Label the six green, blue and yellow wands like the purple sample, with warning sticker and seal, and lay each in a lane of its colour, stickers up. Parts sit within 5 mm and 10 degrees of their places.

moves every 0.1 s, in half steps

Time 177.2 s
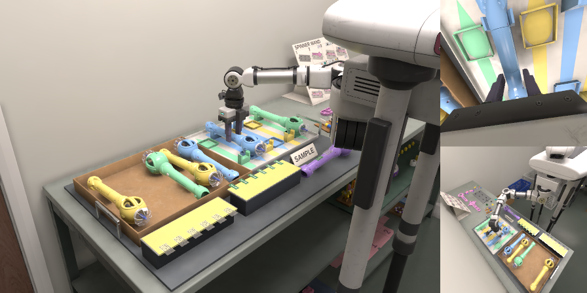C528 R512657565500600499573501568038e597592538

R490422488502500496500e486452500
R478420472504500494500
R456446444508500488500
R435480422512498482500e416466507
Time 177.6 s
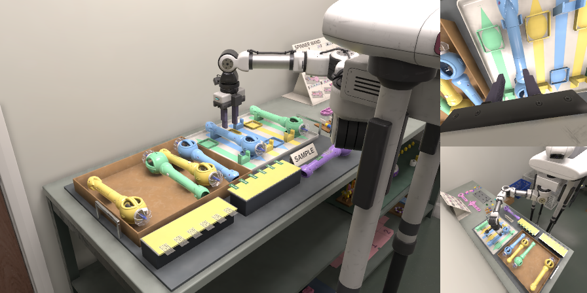C528 R506642559504600503573495568038e592583538

R425500411514498480500e396466503
R425502409514498480500
R427500409514498480500
R427498411514498480500e374482481
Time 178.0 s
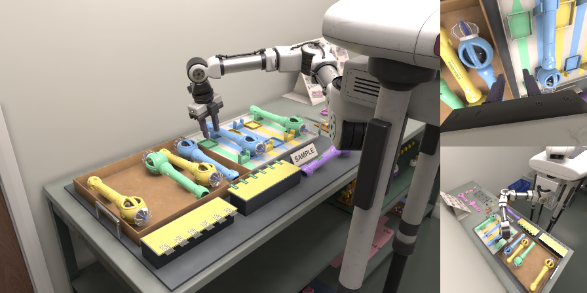C528 R490642540519597513570477568038e569578538

R427498411514498480500e372484471
R427500411514498480500e372490461
R429510413514498480500e372478445
R435520422512498484500e384486441
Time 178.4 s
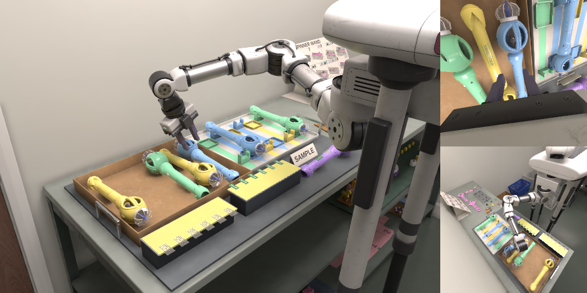C528 R475642521534591523564460565038e541574530

R458534450508498490500e426512463
R484548480e466526486
R498536498
R500516500
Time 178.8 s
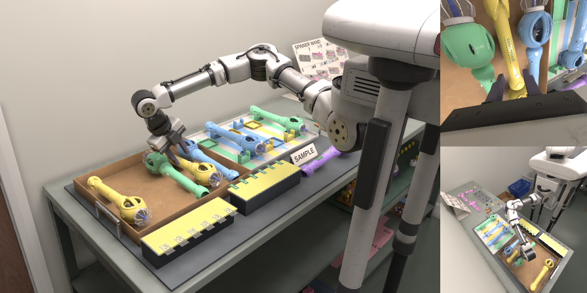C528 R469650514538589527561454564038e530577525

hold
hold
hold
hold
hold
